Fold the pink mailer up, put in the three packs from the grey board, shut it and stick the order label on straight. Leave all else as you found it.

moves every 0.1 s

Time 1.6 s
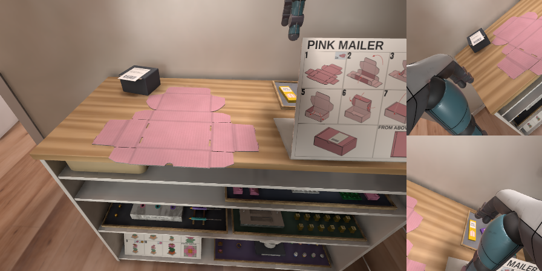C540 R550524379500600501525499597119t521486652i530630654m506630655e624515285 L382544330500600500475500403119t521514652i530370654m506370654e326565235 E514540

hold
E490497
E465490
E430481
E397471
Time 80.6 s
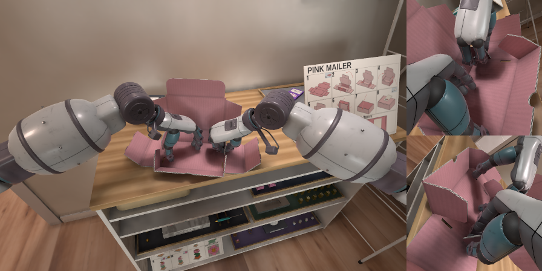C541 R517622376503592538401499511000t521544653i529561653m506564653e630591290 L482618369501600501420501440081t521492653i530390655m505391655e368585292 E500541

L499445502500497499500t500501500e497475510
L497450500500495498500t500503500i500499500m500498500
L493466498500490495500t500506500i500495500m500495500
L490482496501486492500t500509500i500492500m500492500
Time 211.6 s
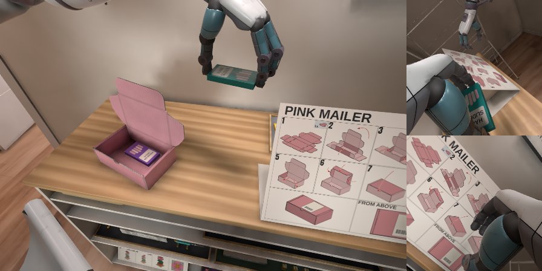C543 R606576294520597512505486599051t521522653i530594654m506594655e648557164 L511544346503600505408501540095t521498653i530384655m506382654e380521346 E538542

L445521487500503501500
L447526490500504501500
L448531492500504501500
L449533494500503500500
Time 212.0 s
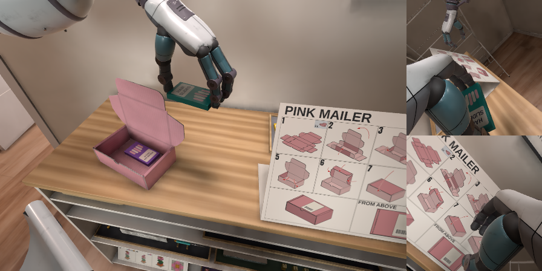C543 R606576294520597512505486599051t521522653i530594654m506594655e648557164 L490554341503600506410500544095t521498653i530384655m506382654e362533333 E538542

L450535497500503500500
L451535500500503501500
L453536505500503501500
L455537510500503501500e475523461
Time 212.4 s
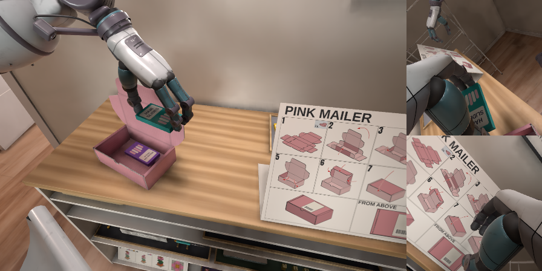C543 R606576294520597512505486599051t521522653i530594654m506594655e648557164 L473566341504600506412500547095t521498653i530384655m506382654e347544316 E538542

L458537517
L461537524500502501500
L464537530500502501500
L468537534e493505487
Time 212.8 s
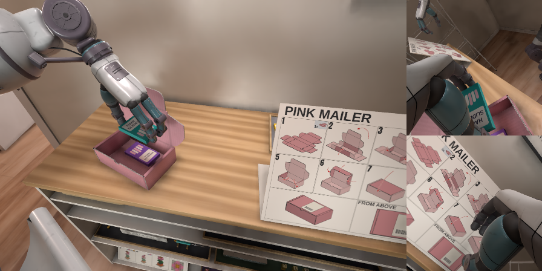C543 R606576294520597512505487599051t521522653i530594654m506594655e648557164 L454583350504600506414500550095t521498653i530384655m506382654e341550304 E538542

L475539534501501500500e498503495
L484543532e502501503
L492536524e503498506
L498520512
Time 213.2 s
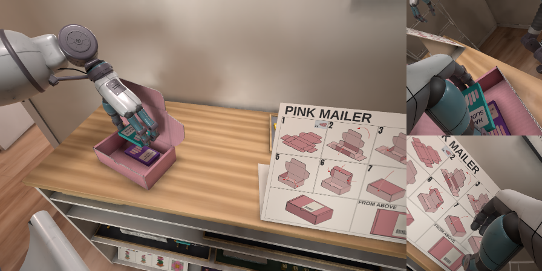C543 R606576294521597512505487599051t521522653i530594654m506594655e648557164 L447597361504600506414501551095t521498653i530384655m506382654e341550303 E538542

L500504504501500501500
hold
hold
hold
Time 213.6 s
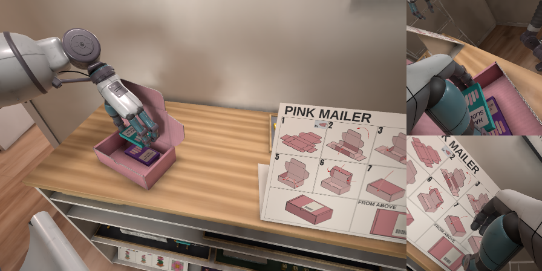C543 R606576294520597512505487599051t521522653i530594654m506594655e648557165 L446600363504600506414500551095t521498653i530384655m506382654e341550304 E538542

L501500500
L501499499
hold
hold
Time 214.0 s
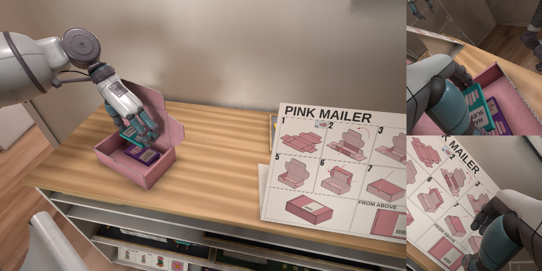C543 R606576293520597512505487599051t521522653i530594654m506594655e648557164 L446600363503600507414500551095t521498653i530384655m506382654e341550304 E538542

hold
hold
L500515502
L500529503500500499500
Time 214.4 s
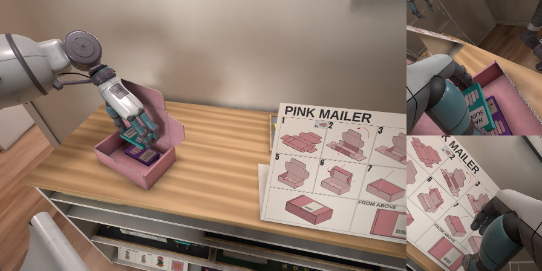C543 R606576294520597512505487599051t521522653i530594654m506594655e648557165 L446603363503600507414500551095t521498653i530384655m506382654e341550304 E538542

L499537503
L499533502e500501500
L500525500e501503501
L501517500
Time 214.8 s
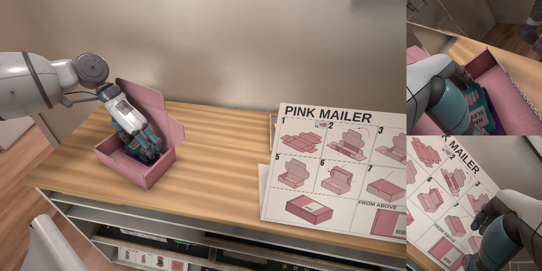C543 R606576294521597512505487599051t521522653i530594654m506594655e648557164 L446615363504600506414501551095t521498653i530384655m506382654e341550304 E538542

L500512500
L500511500t501492500i500505500m500503500
L500507499t500497500i500502500m500501500
L500503500t500501500i500499500m500499500
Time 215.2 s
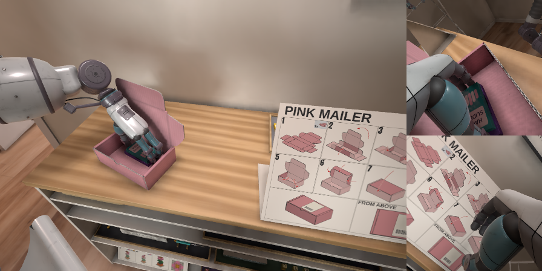C543 R606576294520597512505487599051t521522653i530594654m506594655e648557164 L446619363504600507414500551096t521499653i530383654m506382654e341549305 E538542

hold
Li500499500m500499500
Lt500501500i500499500m500499500
Lt500503500i500497500m500497500
Lt500508500i500493500m500494500
Lt500508500i500495500
Lt500504500i500498500m500498500
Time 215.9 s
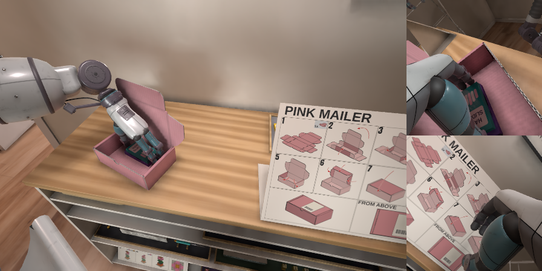C543 R606576294520597512505487599051t521522653i530594654m506594655e648557164 L446619364504600507414500551112t521508653i530375654m506376654e341549305 E538542

Li500501500
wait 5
L499500500
hold
hold
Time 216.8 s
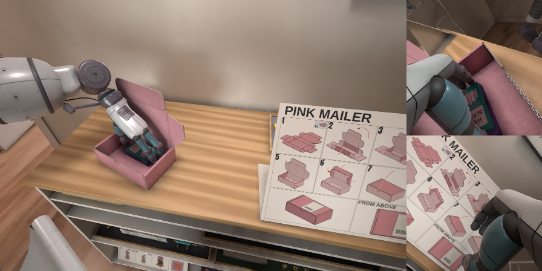C543 R606576294520597512505487599051t521522653i530594654m506594655e648557164 L446619364504600507414500551111t521508653i530376655m506376654e341549305 E538542

hold
L500478500
L501456499t500498500i500502500m500502500
L505444493t500494500i500506500m500505500e498503496
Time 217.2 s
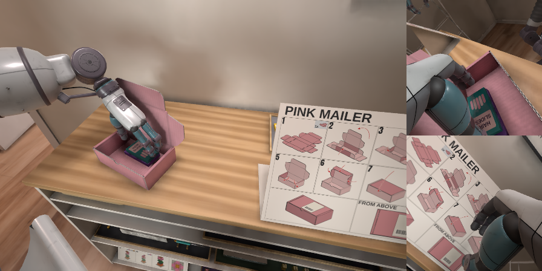C543 R606576294520597512505487599051t521522653i530594654m506594655e648557164 L446611364505600507414500551110t521507653i530377655m506376654e341549304 E538542

L510448484t500491500i500508500m500508500e499503498
L516452476500499500500t500490500i500510500m500510500e500502499
L520457471t500489500i500510500m500511500e501502501
L524459468499498500500t500489500i500511500m500511500
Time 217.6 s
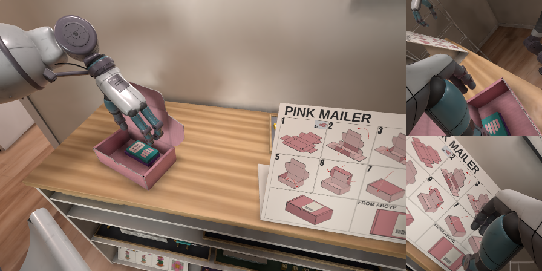C543 R606576294520597512505487599051t521522653i530594654m506594655e648557164 L452592355504600507414500550087t521496653i530389655m506387654e341551303 E538542

L526460469499498500500t500489500i500511500m500511500
L529461472499498500500t500489500i500511500m500511500
L533460477499498500500t500491500i500505500m500505500
L537460483498497500500t500498500i500505500m500505500
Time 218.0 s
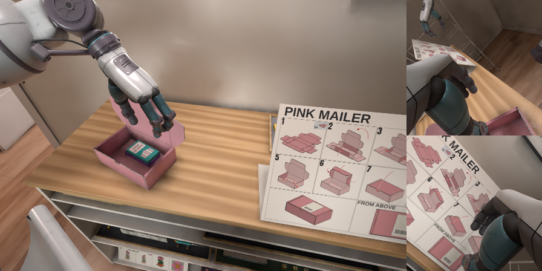C543 R606576294521597512505487599051t521522653i530594654m506594655e648558164 L463576344503600507412500548061t521483653i530401655m506400654e344548309 E538542

L541462489498496500500t500498500m500504500
L543464495499496500500t500500499m500501500
L545465499499496499500t500494500i500504500m500502500
L546466502499496499500t500499500i501500500m500501500
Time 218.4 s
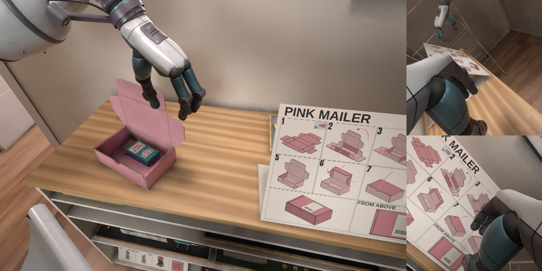C543 R606576294521597512505487599051t521522653i530594654m506594655e648558164 L482559342503600505409500542054t522479653i530406655m506403654e354539325 E538542

L548468505499496499500t500498500i500501500m500502500
L549472508499496500500t500502500i500498500m500501500
L550475512500496500500t500501500
L551480516500495499500e541474530
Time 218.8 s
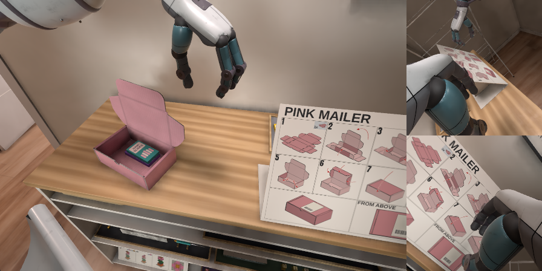C543 R606576294521597512505487599051t521522653i530594654m506594655e648558164 L502548345501600504407500537055t522480653i530404655m506404654e370529340 E538542

L551486519500495499500m500499500e540474526
L550493524499495499500e542477524
L549500528499495500500e542482523
L547508532500495500500e539487520
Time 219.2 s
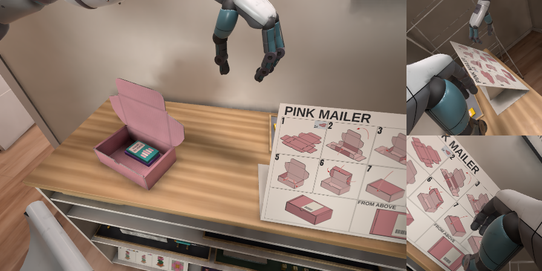C543 R606576294521597512505487599051t521522653i530594654m506594655e648558165 L522546355501600502405500530056t522480653i530404655m506403654e387519351 E538542

L545513534500496500500e538491518
L543515535500496499500
L542517536500496499500
L542519535501496499500e537499514
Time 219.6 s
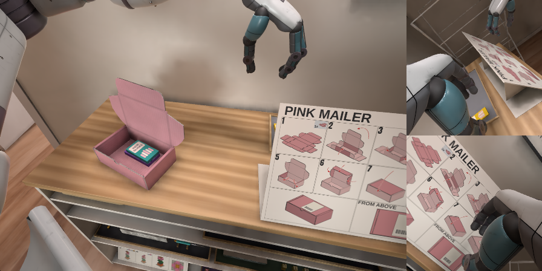C543 R606576294521597512505487599051t521522653i530594654m506594655e648557165 L539551368501600501403500525056t522480653i530404655m506403654e404516358 E538542

L541522534501496500500e538500513
L540527532501495500500e538502512
L537532530500495500500e536507511
L534539527500496499500e531509509
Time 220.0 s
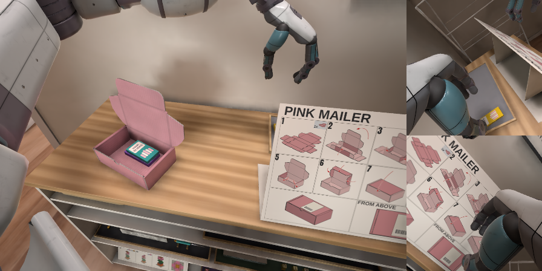C543 R606576294521597512505487599051t521522653i530594654m506594655e648557165 L553560379500600501402500520056t522480653i530404655m506403654e419517363 E538542

L530544523500497499500
L525549518501497499500
L521553513501497500500e520518506
L518555510501497500500e517517505
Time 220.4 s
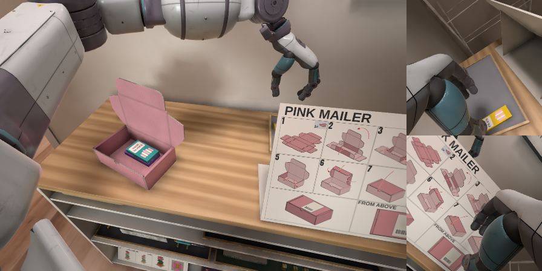C543 R606576294521597512505487599051t521522653i530594654m506594655e648557164 L565578386500600500401500516056t522480653i530404655m506403654e430523366 E538542

L516555509e516519504
L515557507500498500500e516523504
L514552507500498499500e515521503
L509536504e510515502
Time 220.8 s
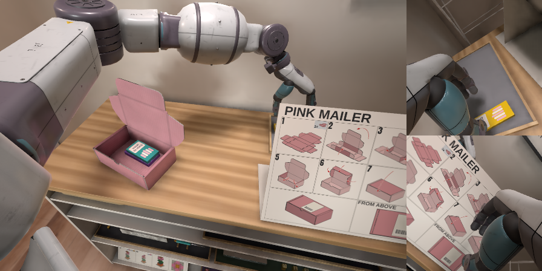C543 R606576294521597512505487599051t521522653i530594654m506594655e648558164 L572600389500600499401500513056t522480653i530404655m506403654e438531368 E538542

L503515503e504507501
hold
hold
hold
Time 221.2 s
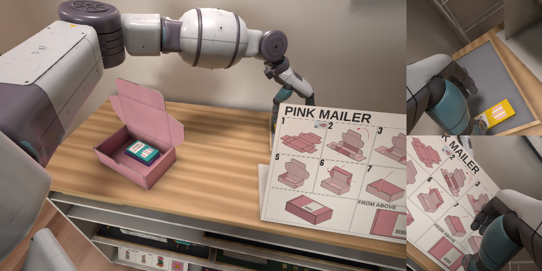C543 R606576294521597512505487599051t521522653i530594654m506594655e648557164 L573603390501600500401501512056t522480653i530404655m506403654e439532368 E538542

hold
hold
hold
hold
L502517499500499501500i500501500m500501500
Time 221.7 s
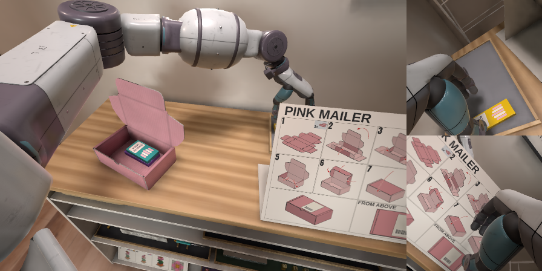C543 R606576294520597512505487599051t521522653i530594654m506594655e648557164 L572603390501600500401501512056t522480653i530404655m506403654e439532368 E538542

L505533498500498501500
L505538498500498501500
L503527500t500499500e503508500
L500519500e501505500
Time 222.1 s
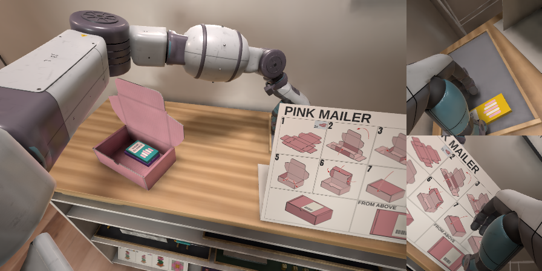C543 R606576294520597512505487599051t521522653i530594654m506594655e647557164 L574615389499600500401499510055t521480653i530405655m506404654e441537368 E538542

L500517499e502506500
L502513499e503505500
L505508500
L507505500
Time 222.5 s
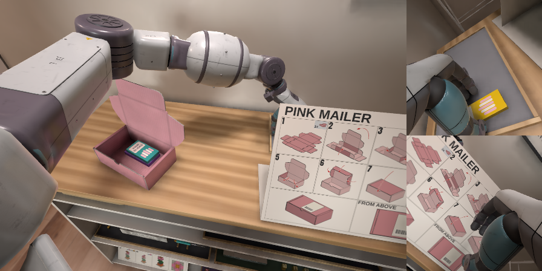C543 R606576294521597512505487599051t521522653i530594654m506594655e648557164 L575621389499600500401499510054t522479653i530405655m506404654e443539368 E538542

L508504499
L508503499
L507502499
L505498500i500497500
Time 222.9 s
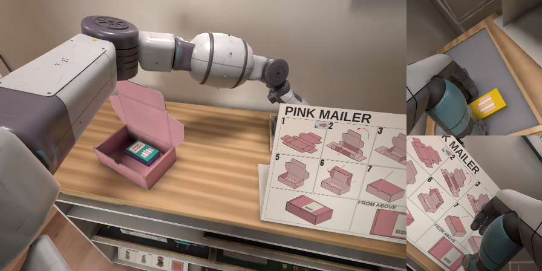C543 R606576294521597512505487599051t521522653i530594654m506594655e648558165 L578621389500600500401500510052t522479653i530408654m506405654e446540369 E538542

L501493500i500495500
L495493501i500497500
L491497501i500499500
L492504501i500501500
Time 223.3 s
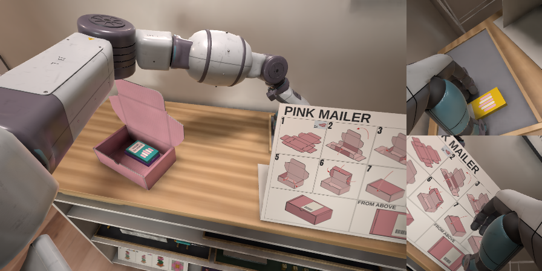C543 R606576294520597512505487599051t521522653i530594654m506594655e647557164 L576619389500600500401500510054t522479653i530404654m506405654e444539369 E538542

L496507500
L500509500
L501508500
hold
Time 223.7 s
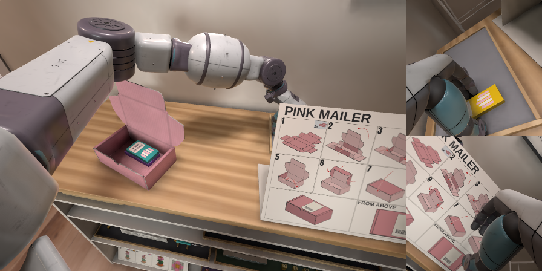C543 R606576294521597512505487599051t521522653i530594654m506594655e648558165 L576621389500600500401500510054t521479653i530405654m506405654e444541369 E538542

hold
L500506500
Li500499501
hold
Lt500501501
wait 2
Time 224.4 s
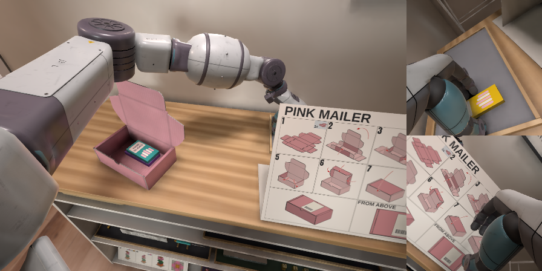C542 R606576294521597512505487599051t521522653i530594654m506594655e648558165 L576621389500600500401500510053t522479654i530405655m506405654e444541369 E538542

L500505500
L499504500t500498500i500502500m500502500
L499503500t500494500i500506500m500505500
Lt500491500i500509500m500508500
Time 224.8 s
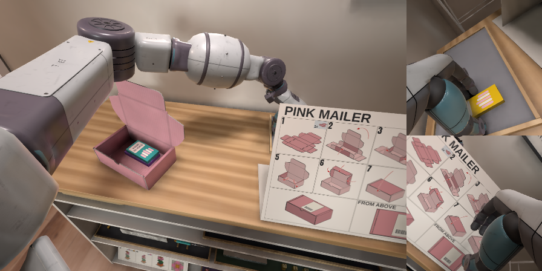C543 R606576294520597512505487599051t521522653i530594654m506594655e648558164 L576621389500600500401500510049t521476654i530406655m506408654e444541369 E538542

Lt500488499i500513499m500510500
Lt500498499i500503499m500501500
Lt500494499i500505499m500501500
Lt501491498i500505499m500502499
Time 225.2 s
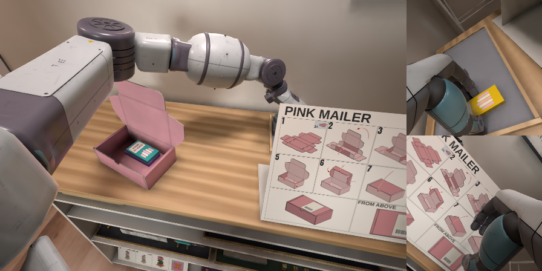C543 R606576294521597512505487599051t521522653i530594654m506594655e648558165 L576621389500600500401500510038t521471653i530412654m506412655e444541369 E538542

Lt501489498i500507499m500504499
hold
Li500507499
L500500500
L500487500m500504499e500490500
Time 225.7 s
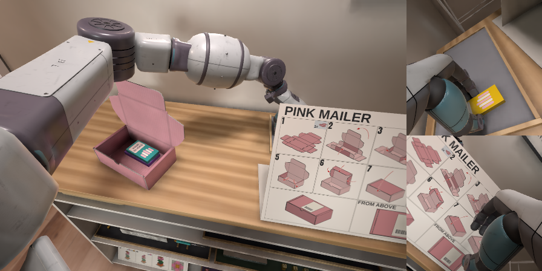C543 R606576294520597512505487599051t521522653i530594654m506594655e648557164 L576621389500600500401500510035t522469653i530413655m506413654e444541369 E538542

L500472500e499483500
L500459500e495477499
L498458499
L496456498500498500500
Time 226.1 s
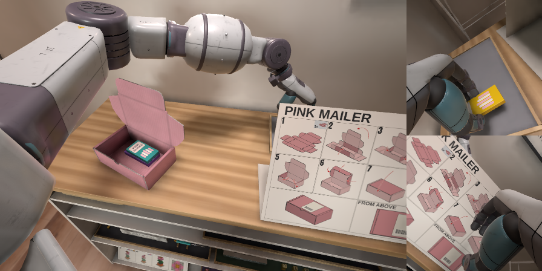C543 R606576294520597512505487599051t521522653i530594654m506594655e648557165 L575606389500600500401500510035t522469653i530413655m506413654e442533368 E538542

L493456497500497500500
L487452495500495500500e483475497
L483450492500494500500e478473495
L479448490500493500500e474470493
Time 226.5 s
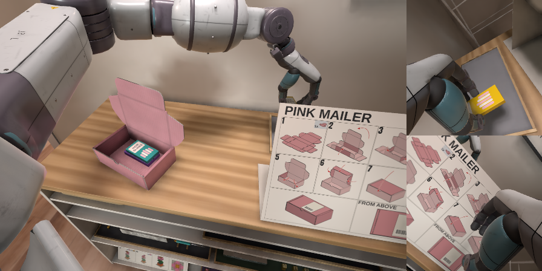C543 R606576294520597512505487599051t521522653i530594654m506594655e647557164 L571589387500600501400500504035t522469653i530413655m506413654e435524367 E538542

L478449489499493500500e476474493
L478450489499492501500e475476492
L479450487500492501500e475477491
L478453484500491501500e475478490
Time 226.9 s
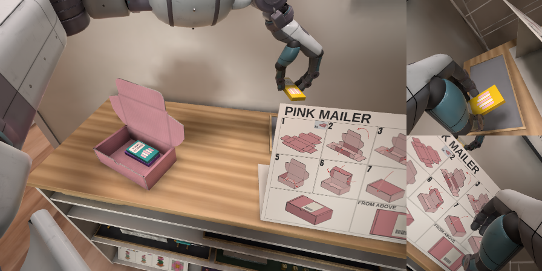C543 R606576294520597512505487599051t521522653i530594654m506594655e648558164 L562569382500600500400500493035t522469653i530413655m506413654e425514364 E538542

L478453480500491500500e474479489
L477456475500490500500e474479488
L476459471499489500500e475479487
L477461467499488500500e477483488
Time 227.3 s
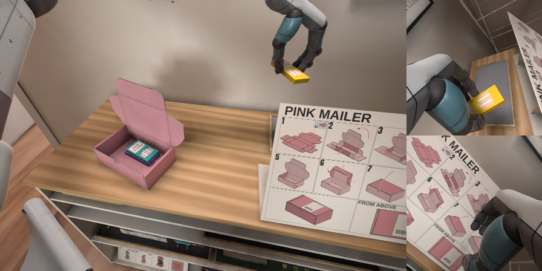C543 R606576294520597512505487599051t521522653i530594654m506594655e648557164 L552549371500600500403500477035t522469653i530413655m506413654e414506359 E538542

L479464468500488501500e480493492
L487478478500492501500e490500497
L495492492e497503500
hold
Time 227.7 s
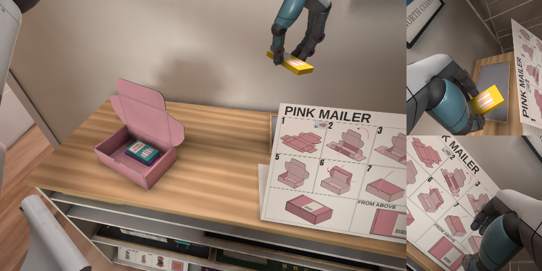C543 R606576294520597512505487599051t521522653i530594654m506594655e648557165 L547541364500600500405500468035t522469653i530413655m506414654e409504357 E538542

L501501502
hold
B499501500
B497503501
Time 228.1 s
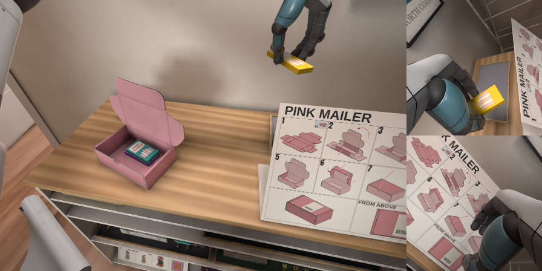C543 R605576294520597512505487599051t521522653i530594654m506594655e648557164 L547541364499600500405500468035t522469653i530413655m506414654e409504357 E538542

B494507501
B491511502
B488516503
B485519504
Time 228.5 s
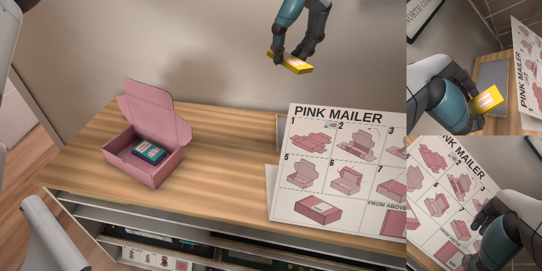C543 R605576294520597512505487599051t521522653i530594654m506594655e648557164 L547542364499600500405499468035t522469653i530413655m506414654e410504357 E538542

B482522504
B480525504
B478529505
B475532506
